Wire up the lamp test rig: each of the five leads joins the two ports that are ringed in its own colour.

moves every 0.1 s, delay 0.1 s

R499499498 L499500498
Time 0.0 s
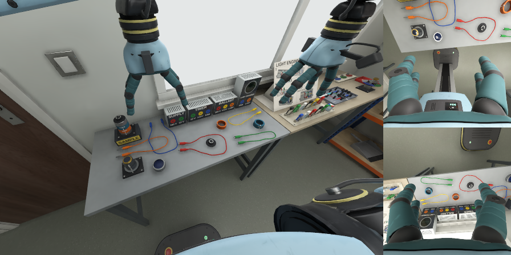C548 R576551332500600500404500472112t519434631i519566631m481566631r481434631e606510263 L477548317500600500596500528112t519566631i519434631m481434631r481566631e421507266 E484547

E510503
E532509
L499499499 E556516
E566520
E554516
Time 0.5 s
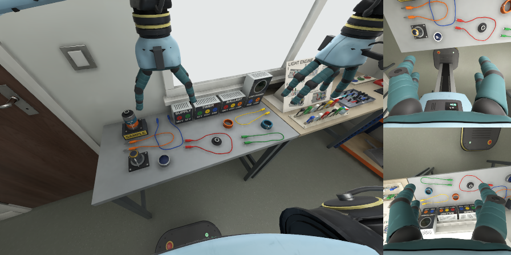C550 R588550321500600500401500485112t519434631i519566631m481566631r481434631e609509249 L488547320500600500599500515112t519566631i519434631m481434631r481566631e427507276 E491549

hold
hold
hold
hold
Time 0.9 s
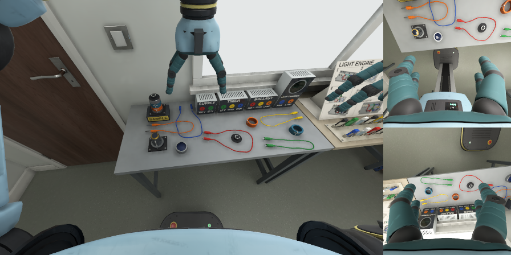C552 R601549307500600500400500500112t519434631i519566631m481566631r481434631e611508233 L502546321500600500600500500112t519566631i519434631m481434631r481566631e434506287 E500552

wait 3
R499496499e500496501 L499496499e501497500
R499489499e500489501 L499489499e501490500
R499480499e500481501 L499481498e501481500
R499475499e500476501 L499475498e500476501
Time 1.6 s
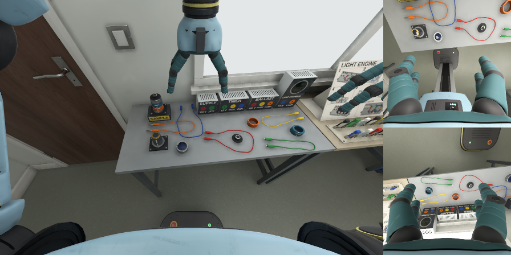C552 R601549307500600500400500500112t519434631i519566631m481566631r481434631e610507232 L502546321500600500600500500112t519566631i519434631m481434631r481566631e435505287 E500552

R499475499e500476501 L499476498e500476501
R499482499e500482501 L499483499e500483501
hold
hold
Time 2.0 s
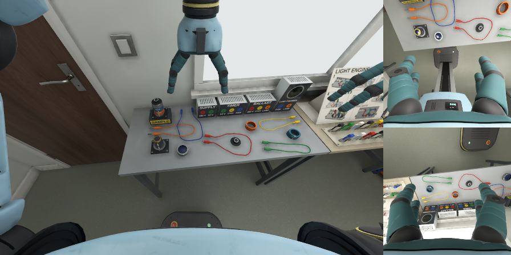C552 R601549307500600500400500500112t519434631i519566631m481566631r481434631e611508233 L502547321500600500600500500112t519566631i519434631m481434631r481566631e435506287 E500552

hold
hold
hold
hold
hold
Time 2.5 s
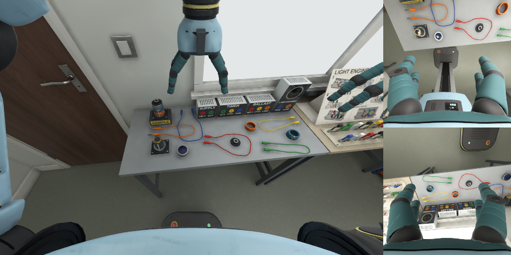C552 R601549307500600500400500500112t519434631i519566631m481566631r481434631e610508232 L502547321500600500600500500112t519566631i519434631m481434631r481566631e435506287 E500552

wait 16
L499499498500500499500
L503500496499501497500
L510502492496501492500e498502501
L520504487493502486500e496503502
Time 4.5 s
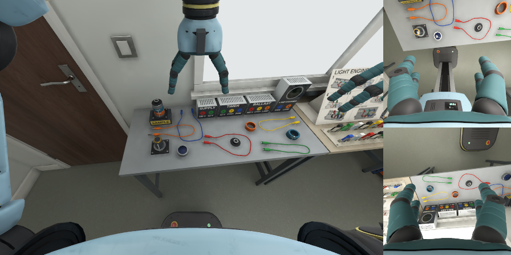C552 R601549307500600500400500500112t519434631i519566631m481566631r481434631e610508233 L503547320503600498600497499112t519566631i519434631m481434631r481566631e434506287 E500552

L531504481489502479500e493504503
L540500475486501472500e490506504
L548494470482498465500e487507504
L553483468478494459500e484509504
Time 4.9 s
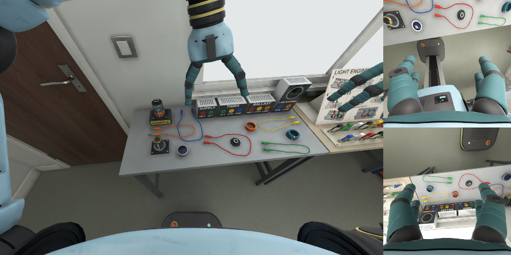C552 R601549307500600500400500500112t519434631i519566631m481566631r481434631e610508232 L517547312531594484595469501112t519566631i519434631m481434631r481566631e431507288 E500552

L556471471474489455500e481511505
L554457479470483452500e479512505
L548447493466475451500e477514506
L537441513462467453500e475516505
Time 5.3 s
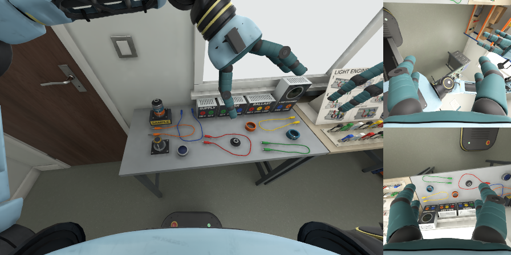C552 R601549307500600500400500500112t519434631i519566631m481566631r481434631e610508233 L537535304576557468565431531112t519566631i519434631m481434631r481566631e425510289 E500552

L523446535458458458500e474518504
L505456560454451464500e474518503
L485473581450445471500e473520503
L464497593447441478500e472522502
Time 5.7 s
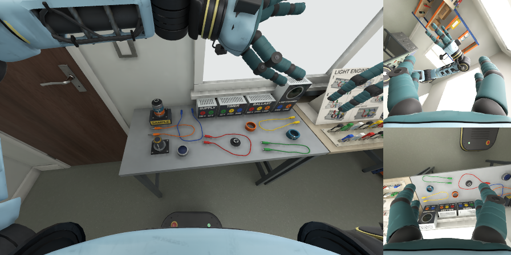C552 R601549307500600500400500500112t519434631i519566631m481566631r481434631e610508233 L543517321600507501503445584112t519566631i519434631m481434631r481566631e417516290 E500552

L446526592443440486500e472523501
L432556579441442495500e473523499
L422581556440446503500e475522498
L418599528440451511500e478520497
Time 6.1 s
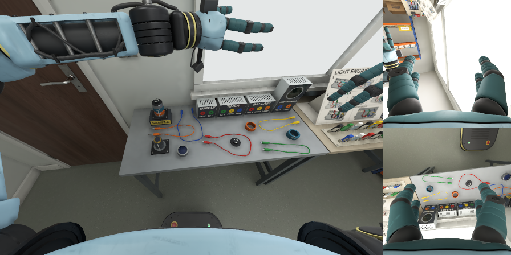C552 R601549307500600500400500500112t519434631i519566631m481566631r481434631e611508232 L522531351579518558440507580112t519566631i519434631m481434631r481566631e408523290 E500552

L416605498441456517500e478518495
L419602471443463521500e482516495
L423591450445470524500e483513494
L429575437449477525500e486513495
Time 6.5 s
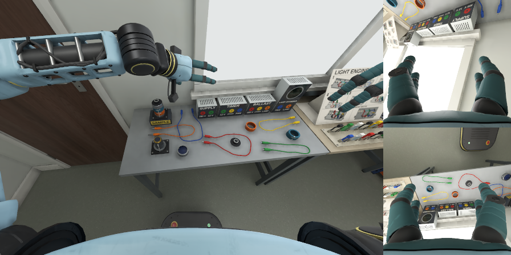C552 R601549307500600500400500500112t519434631i519566631m481566631r481434631e611508232 L494567347541572556409529530112t519566631i519434631m481434631r481566631e400529288 E500552

L436558431454483524500e488511495
L444542432460488523500e490510496
L452528438466492520500e492510497
L461517448473496517500
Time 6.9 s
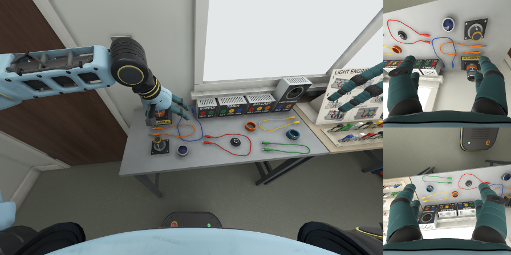C552 R601549307500600500400500500112t519434631i519566631m481566631r481434631e611508233 L474584324512597519401512503112t519566631i519434631m481434631r481566631e396533286 E500552

L471510460479498513500
L482505474486499509500
L491502486
hold
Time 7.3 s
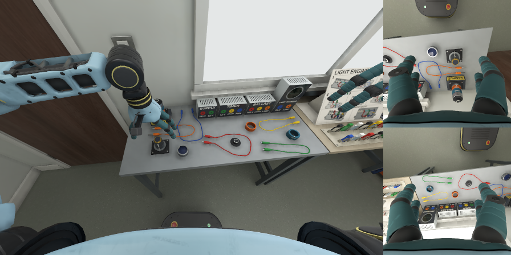C552 R601549307500600500400500500112t519434631i519566631m481566631r481434631e611508233 L466587313501600501400501500112t519566631i519434631m481434631r481566631e395535285 E500552

hold
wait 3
L498499499
L498499498
hold
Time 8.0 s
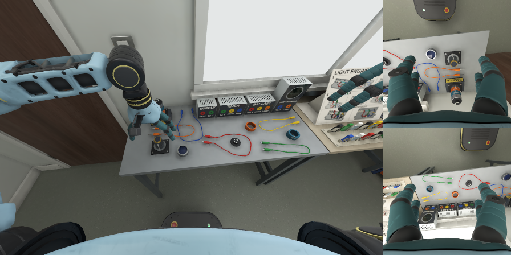C552 R601549307500600500400500500112t519434631i519566631m481566631r481434631e611508233 L466587313500600500400500500112t519566631i519434631m481434631r481566631e394535285 E500552

hold
hold
hold
R498501499501499502500
R493505502503495506500e504505499
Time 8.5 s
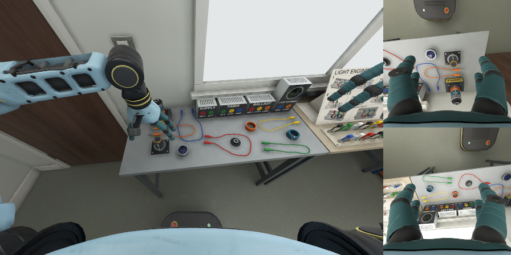C552 R601549307500600500400500500112t519434631i519566631m481566631r481434631e611508232 L466587312500600500400500500112t519566631i519434631m481434631r481566631e394535285 E500552

R486512506506490514500e508511498
R476517511510484522500e513518498
R465520517515479531500e518528498
R452518523523475539500e522537498
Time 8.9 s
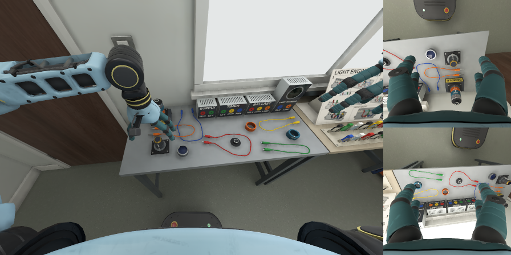C552 R594554311477597508404479483112t519434631i519566631m481566631r481434631e615514232 L466587312500600500400500500112t519566631i519434631m481434631r481566631e394535285 E500552

R440511529531474546500e524546501
R431499534539475551500e524554505
R426485538545480555500e522560512
R425472543548488556500e519567519
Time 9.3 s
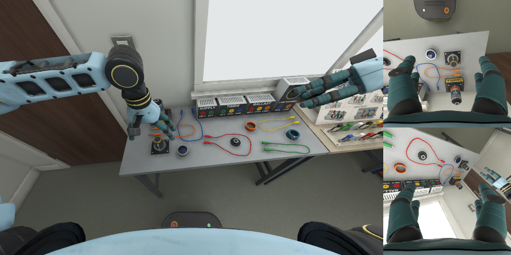C552 R571555323425561526437448442112t519434631i519566631m481566631r481434631e622530233 L466587312500600500400500500112t519566631i519434631m481434631r481566631e394534285 E500552

R428463547547498556500e513570530
R430463549541508552500e505570541
R429474550530517544500e494566552
R421491548516521531500e484557561
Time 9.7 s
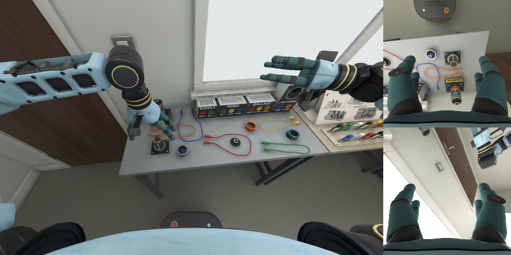C552 R547542339410490542466455417112t519434631i519566631m481566631r481434631e625554245 L466587312500600500400500500112t519566631i519434631m481434631r481566631e394535285 E500552

R409513543502521515500e474546569
R400535534490518495500e466532572
R399553523483512477500e461512572
R409565510479505460500e459494567
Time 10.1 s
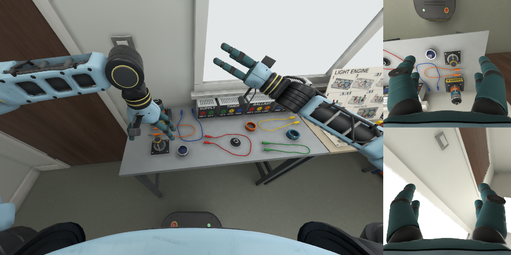C552 R517550354422487561452450428112t519434631i519566631m481566631r481434631e615566268 L466587312500600500400500500112t519566631i519434631m481434631r481566631e394534285 E500552

R427568498479497449500e458477561
R448566484480491442500
R467560470481484439500
R485551458483478439500e460451536 Le499501500
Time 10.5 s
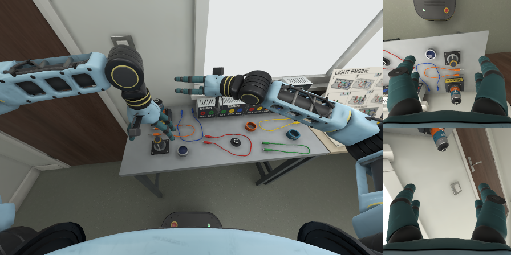C552 R496574351429548552431471433112t519434631i519566631m481566631r481434631e602558287 L466587312500600500400500500112t519566631i519434631m481434631r481566631e395534284 E500552

R500541451483474442500e461448528
R513530447484471446500e462451521
R521519448484471452500e466455514
R525509453485473458500e467461510
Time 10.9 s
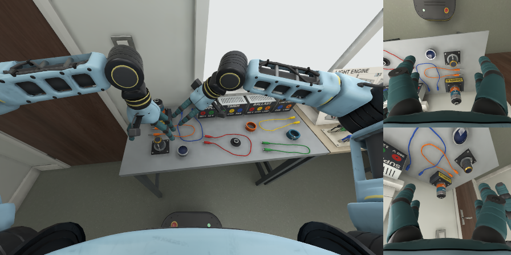C552 R499587334464591522447499416112t519434631i519566631m481566631r481434631e590541295 L466587312500600500400500500112t519566631i519434631m481434631r481566631e395535284 E500552

R525502460486477465500e472466506
R522498469488482472500e476474504
R517497478491487480500e482482502
R511497487494492488500e489490501
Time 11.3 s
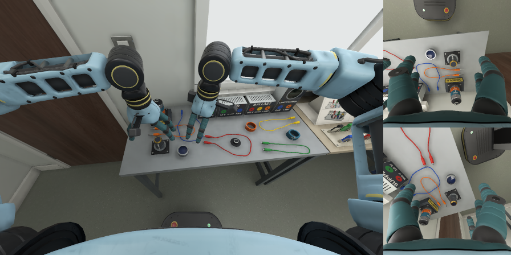C552 R507588322495600503468501405112t519434631i519566631m481566631r481434631e583531296 L466587312500600500400500500112t519566631i519434631m481434631r481566631e395535285 E500552

hold
R502499497
hold
hold
hold
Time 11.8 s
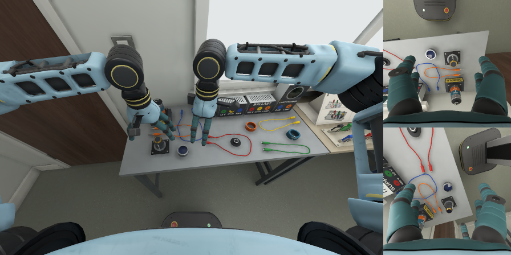C552 R509587320500600500471500404112t519434631i519566631m481566631r481434631e581530296 L466587312500600500400500500112t519566631i519434631m481434631r481566631e395535284 E500552

hold
hold
R501499499
hold
R501499498
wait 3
R500516499t500508500i500492500m500492500r500508500 L501511499t500492500i500508500m500508500r500492500
R500534499t500512500i500488500m500488500r500512500 L501524499t500488500i500512500m500512500r500488500
